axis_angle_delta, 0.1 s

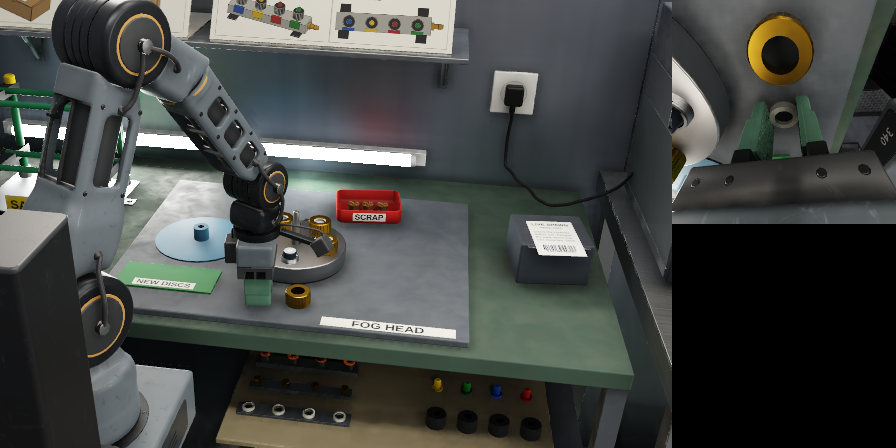R 355 -157 26, 1 0 -100, -99 -13 -1, 27. Base. Camera -670 -404 698, 88 11 -47, 14 -99 3

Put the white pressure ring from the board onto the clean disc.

position: 0.2 -0.1 1.2; gripper: 2.1
